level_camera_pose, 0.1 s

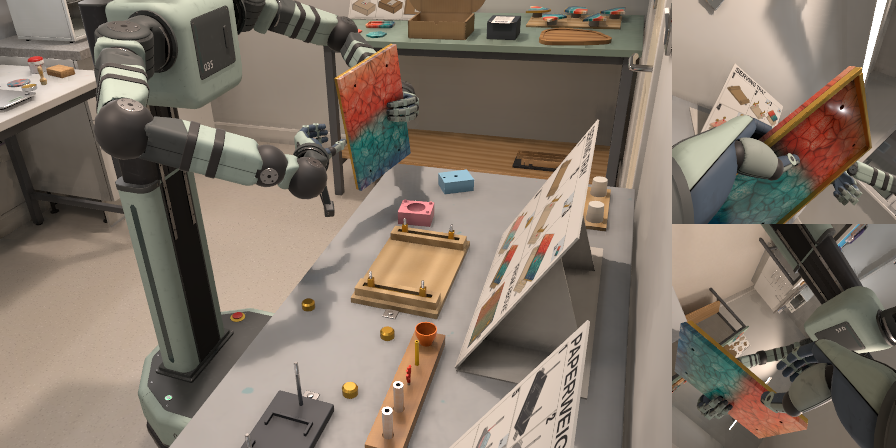R -40 477 1167, 65 2 76, -76 0 65, 34, tips 13 16 104, 17 63 106, 3 62 105, -10 63 102. L 76 465 1302, -67 -14 -73, -74 6 66, 2, tips 14 -34 104, 18 -49 105, 4 -49 105, -10 -48 102. Base. Camera 700, -3 49 87, 100 7 0
R490619542565502576424500565034t500500500i500500500m500500500r500500500 L519616575433486427426506566002t500500500i500500500m500500500r500500500 B500500500

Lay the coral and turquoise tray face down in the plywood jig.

R493624548569490572428500569034m500501500 L519616575433486427426506566000t504471482i498520490m500508497r500503499
